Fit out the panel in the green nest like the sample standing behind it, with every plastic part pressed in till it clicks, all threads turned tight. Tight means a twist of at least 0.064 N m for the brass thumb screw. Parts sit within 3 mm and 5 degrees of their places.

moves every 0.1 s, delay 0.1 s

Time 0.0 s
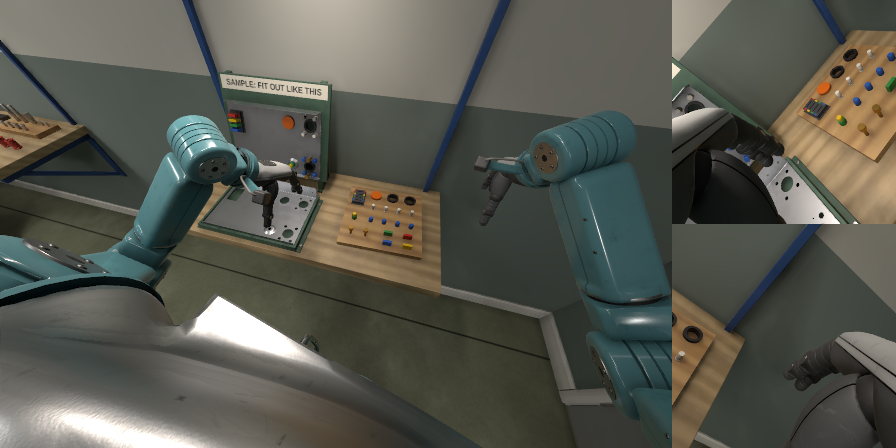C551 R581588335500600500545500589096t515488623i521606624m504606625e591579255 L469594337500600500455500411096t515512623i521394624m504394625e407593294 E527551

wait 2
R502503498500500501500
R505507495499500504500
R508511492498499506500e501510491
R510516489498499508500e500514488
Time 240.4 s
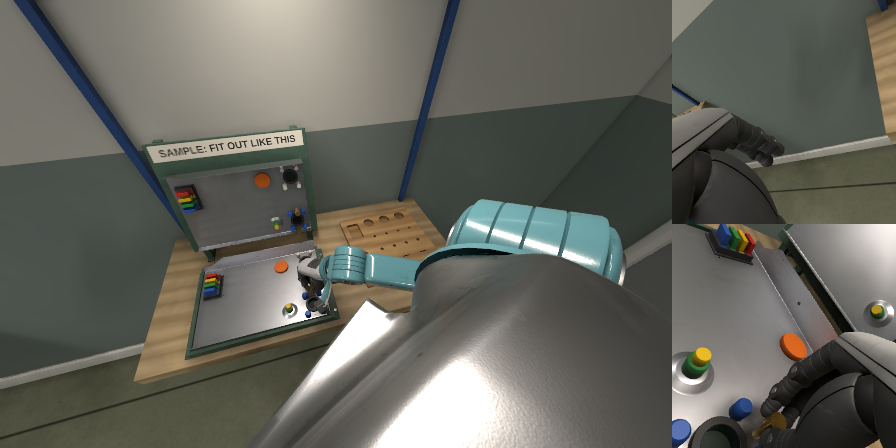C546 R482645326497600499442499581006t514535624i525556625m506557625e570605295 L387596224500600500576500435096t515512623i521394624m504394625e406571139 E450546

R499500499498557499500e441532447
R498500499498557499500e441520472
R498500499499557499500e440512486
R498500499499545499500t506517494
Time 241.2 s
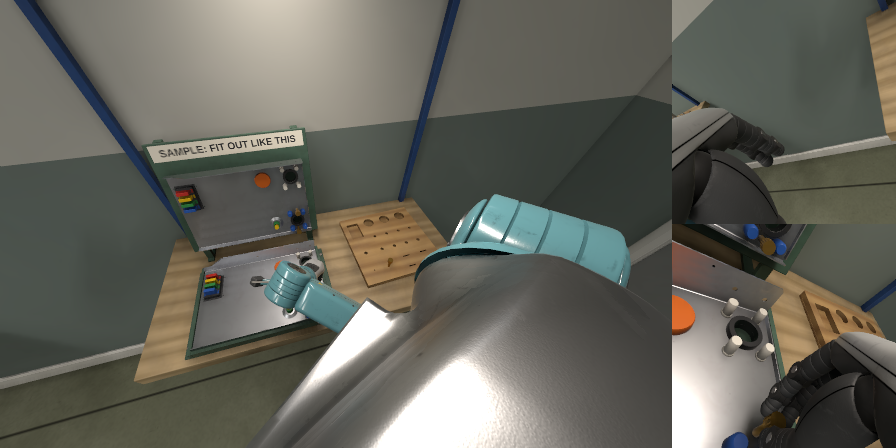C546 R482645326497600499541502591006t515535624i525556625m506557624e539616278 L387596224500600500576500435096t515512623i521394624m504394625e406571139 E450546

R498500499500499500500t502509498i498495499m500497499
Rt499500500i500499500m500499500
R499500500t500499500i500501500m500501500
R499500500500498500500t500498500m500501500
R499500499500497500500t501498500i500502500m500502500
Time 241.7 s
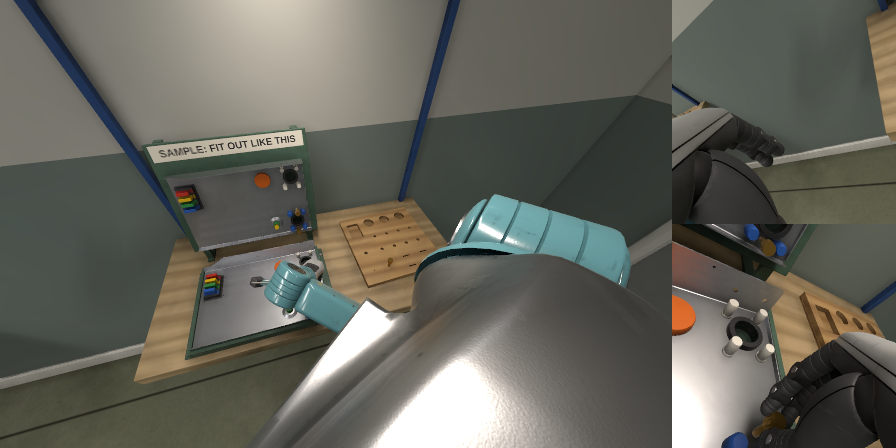C546 R482645326497600499540502592009t514533624i525557626m506557625e539616278 L387596224500600500576500435096t515512623i521394624m504394625e406571139 E450546

R499500499500494500500t501498500i500503500m500503500
R499500500500476501500t501495500i500509499m500507500
R500501500501456501500t500496500i499508499m500508500e552491525
R501501500502446501500i499505500
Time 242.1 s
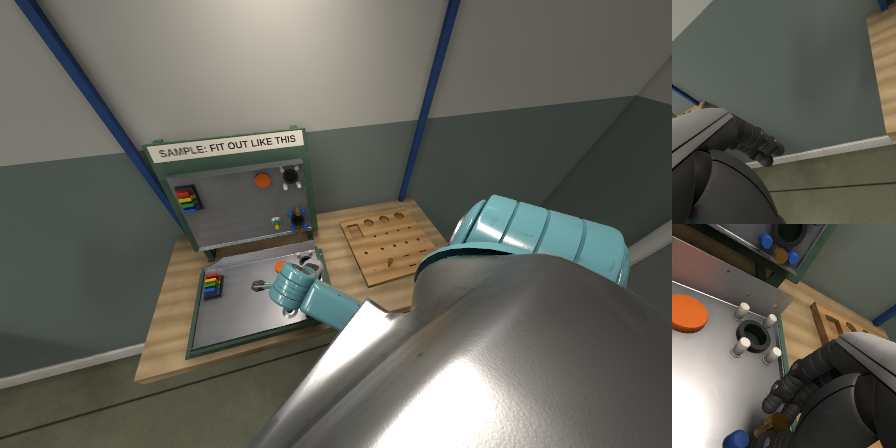C546 R481645326497600499524502597016t515531624i525561626m506562625e545615280 L387596224501600500576499435096t515512623i521394624m504394625e406571139 E450546

R501500499502444500500t500499500i499501500m500502500
R501499500501444500500m500499500e555463552
R501500500501444501500i500499500
R501500500501444501500
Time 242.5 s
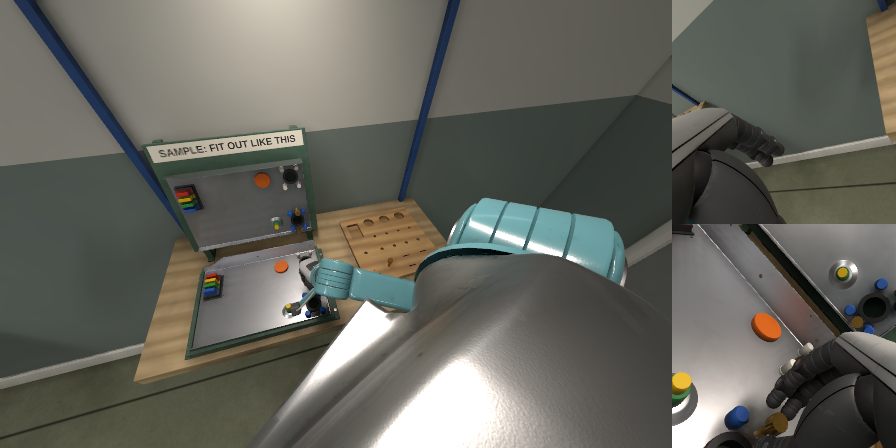C546 R482645326498600500446499584024t515528624i524566625m506567625e569605298 L387596224500600500576500435096t515512623i521394624m504394625e406571139 E450546

R501500500501444501500
R500500501500450501500
R501499502500456501500
R501499502501459501500
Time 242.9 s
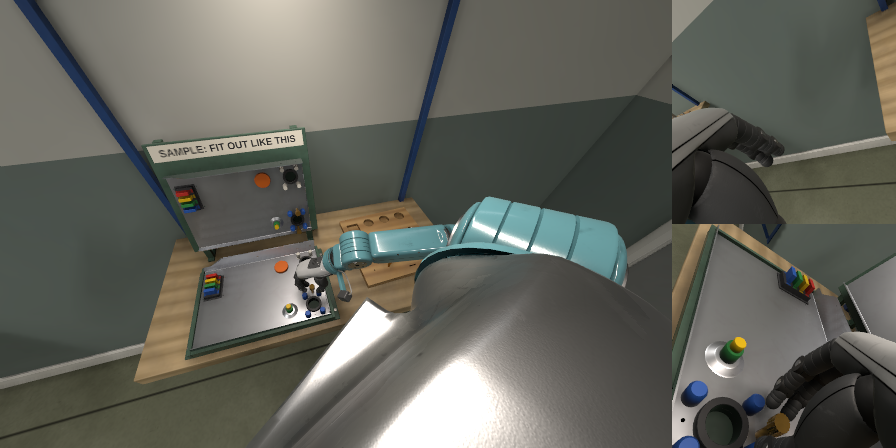C546 R482646325497600499402498520023t515528624i524566625m506566625e578582323 L387596224500600500576499435096t515512623i521394624m504394625e406571139 E450546

R501500504501462501500
R500500504501463500500
R500500502501460500500
R499499500501452501500
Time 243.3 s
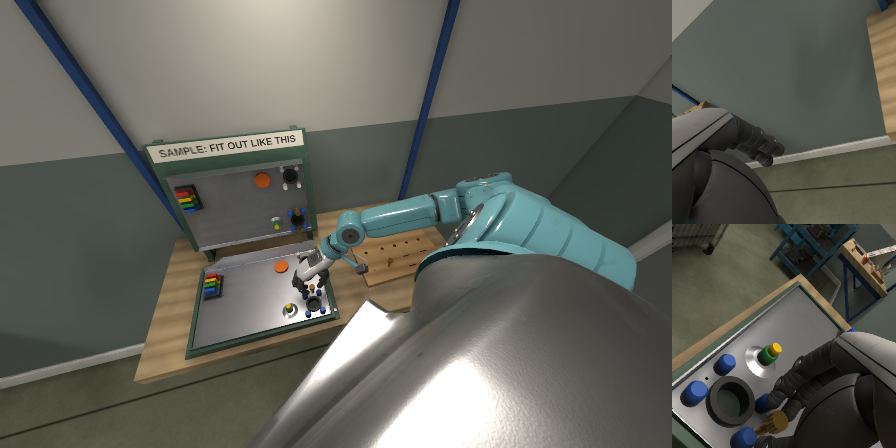C546 R482646327498600500410498456023t515528624i524566625m506566625e569573335 L387596224500600500576500435096t515512623i521394624m504394625e406571139 E450546

R499499500501446501500
R499499500501444501500
R499499500501444500500
R499500500502444500500
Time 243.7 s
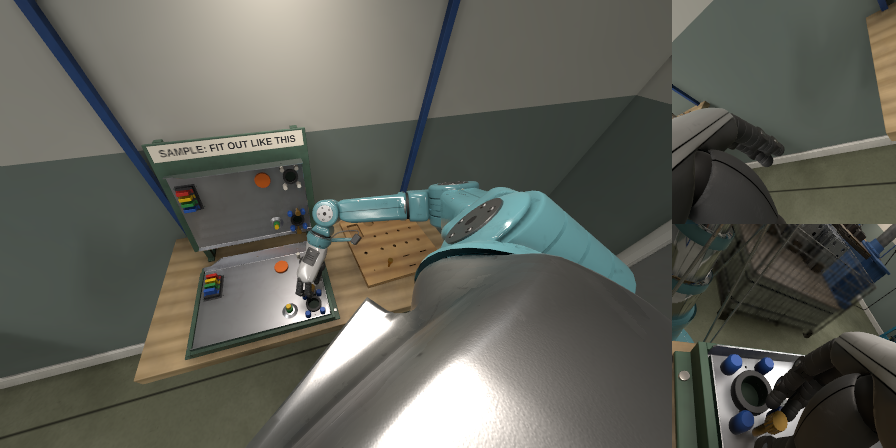C546 R482645327496600499458498409023t515528624i524566625m506566625e557579337 L387596224500600500576500435096t515512623i521394624m504394625e406571139 E450546

R499500500502453500500
R499500501501474499500
R500500501501492499500
hold
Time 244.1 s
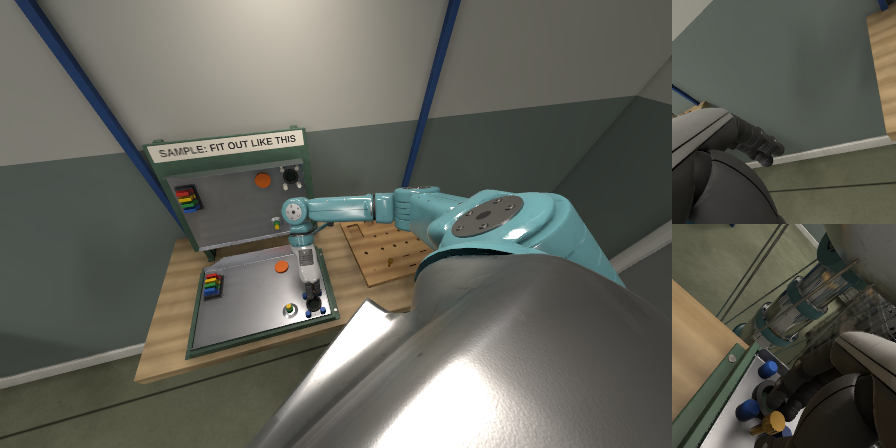C546 R482645327497600498521499402023t515528624i524566625m506566625e541582339 L387596224500600500576499435096t515512623i521394624m504394625e406571139 E450546

hold
Rt500503500i500496500m500496500
Rt500504500i500495500
Ri500495500m500496500
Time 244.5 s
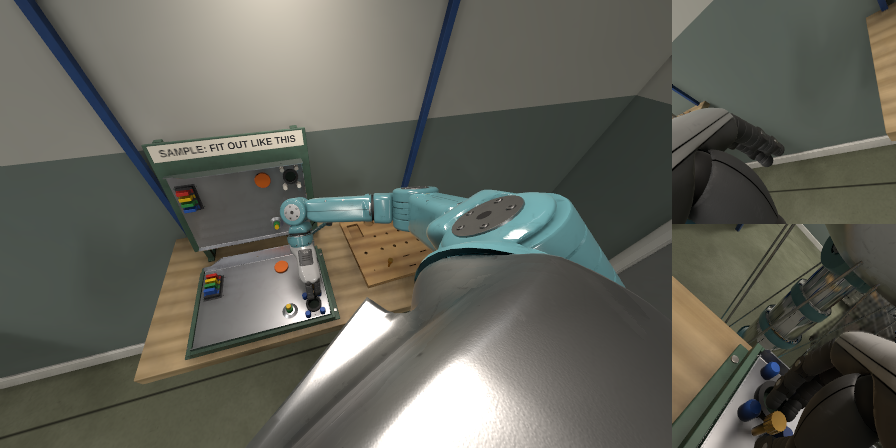C546 R482645327497600499521499402020t515529624i524564625m506564625e541582338 L387596224500600500576499435096t515512623i521394624m504394625e406571139 E450546

Rt500503500i500495500m500496500
Rt500503500i500495500m500496500
Rt500503500i500495500m500495500
Rt500504500i499500500m500501500
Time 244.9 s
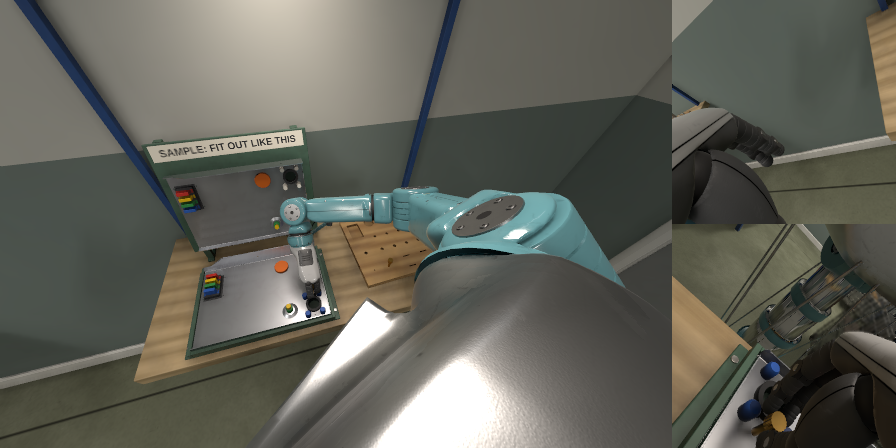C546 R482645327497600499521499402011t515533624i524559626m506560625e541582339 L387596224500600500576499435096t515512623i521394624m504394625e406571139 E450546

Rt501500500i499498499m500499499
Rt501507498i499494498m500496498
Rt501513496i498490497m500492497
R500501500500508500500t502516494i498489496m499490496
R500501500499530500500e525495500
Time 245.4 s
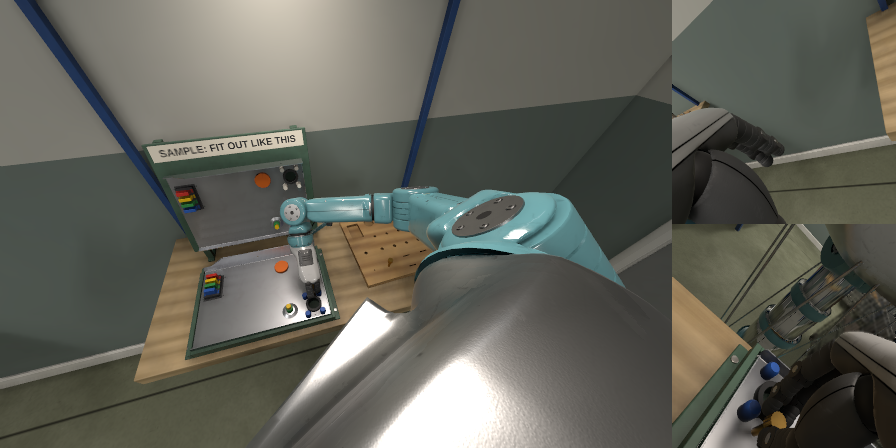C546 R482645327497600499521500402008t515535624i524558626m507559625e541582339 L387596224500600500576499435096t515512623i521394624m504394625e406571139 E450546

R501500500499548500500t502516494i498489496
R501500500498555500500m500493497
R501500500498556500500
R501501500498555499500
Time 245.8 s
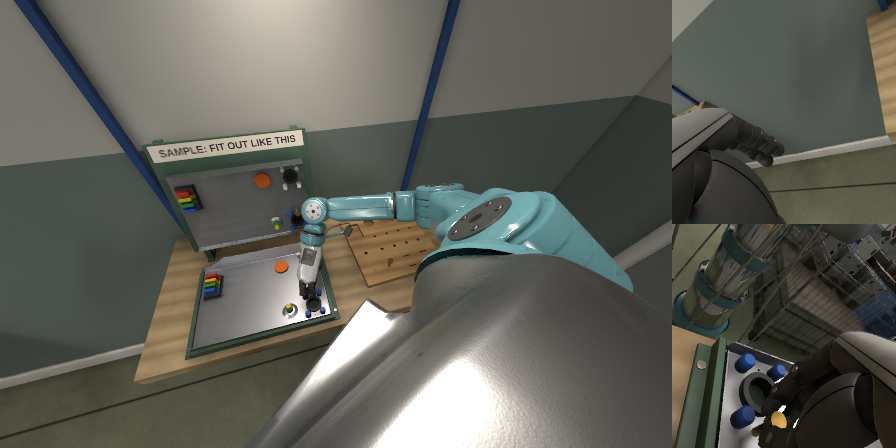C546 R482645327497600499453498412006t514536624i525557625m506557625e561577337 L387596224500600500576500435096t515512623i521394624m504394625e406571139 E450546

R501501500498553499500
R501501499498548500500
R500501498499542501500e523498488
R499500497498541501500e522521473
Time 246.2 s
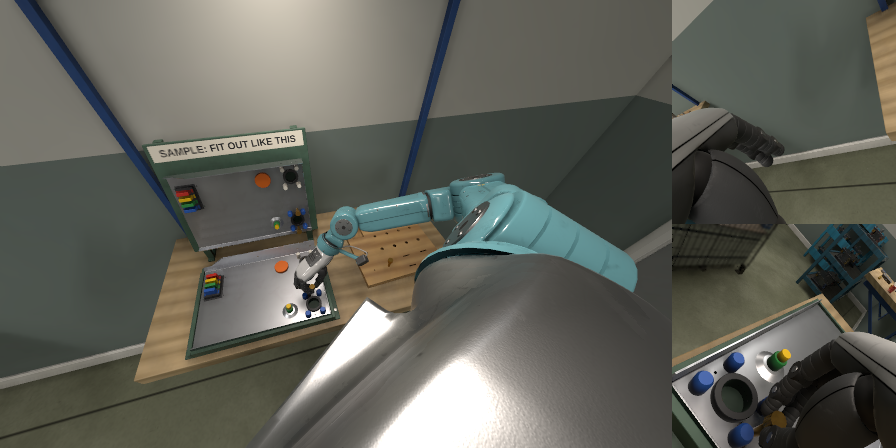C546 R482645327498600499406497467006t514536623i525557626m506557625e573572334 L387596224500600500576499435096t515512623i521394624m504394625e406571139 E450546

R499500497498544500500e520538459
R499501498499547500500
R499501499499551500500
R499500499498555499500
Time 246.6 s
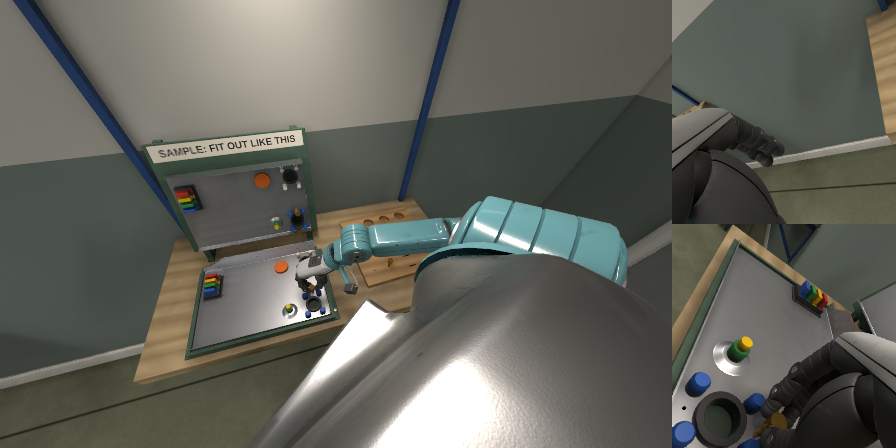C546 R482645326497600499405497532006t513535624i524555625m506557625e578591313 L387596224500600500576500435096t515512623i521394624m504394625e406571139 E450546

R499500500498558499500
R499500500499558499500
R499500499499557499500t505517494i498492497
R499501499498557499500e440526458
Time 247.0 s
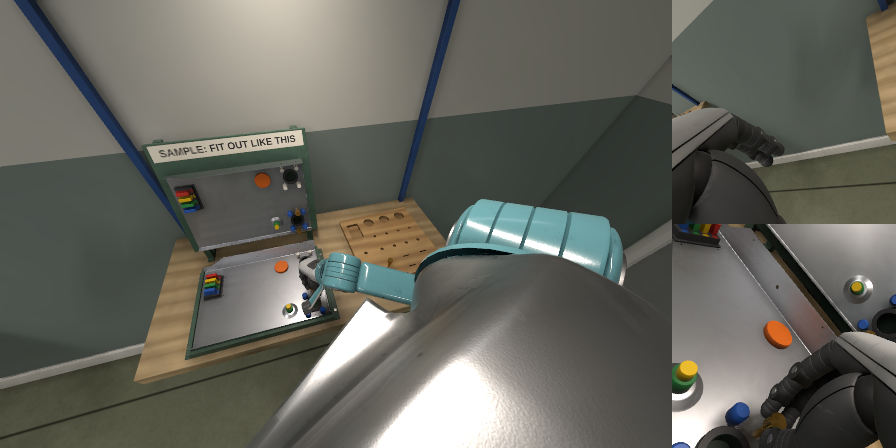C546 R482645327496600499451499587006t513535624i524555625m506557624e567608291 L387596224500600500576500435096t515512623i521394624m504394625e406571139 E450546

R499501499498557499500e440516481
R498500499498553499500
R498500499499533499500
R498500499499512499500
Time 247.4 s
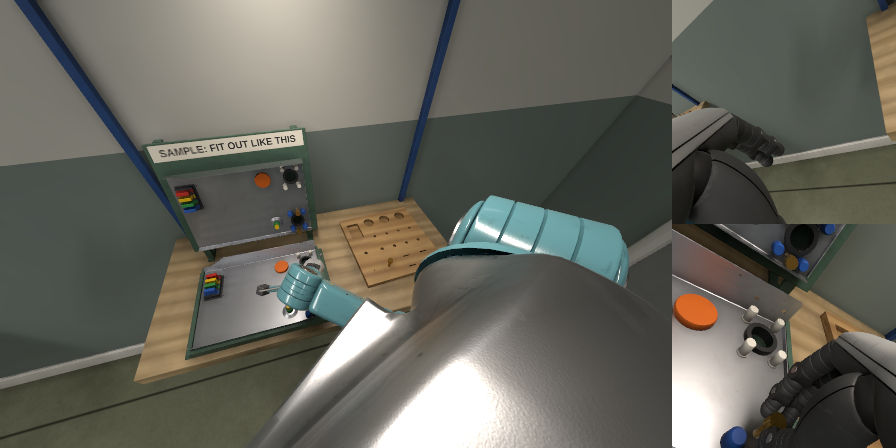C546 R482645326496600499530502595006t514535624i525556625m506557624e543616278 L387596224500600500576499435096t515512623i521394624m504394625e406571139 E450546

R499500499
hold
hold
hold
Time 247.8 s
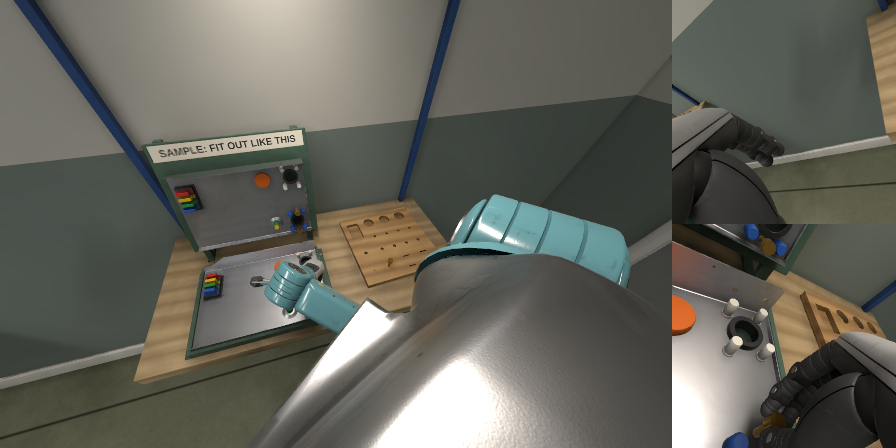C546 R482645326497600499540502591006t514535624i525556625m506557624e539616277 L387596224500600500576500435096t515512623i521394624m504394625e406571139 E450546

Rt502509498i498495499m500497499
R499500500500499500500t500499500i500499500m500499500
Ri500501500m500501500
R499501499500499500500t500499500m500501500
R499501499500498500500t500499500i500502500m500502500e503500504
R499500500500494500500t500497500i500503500m500503500
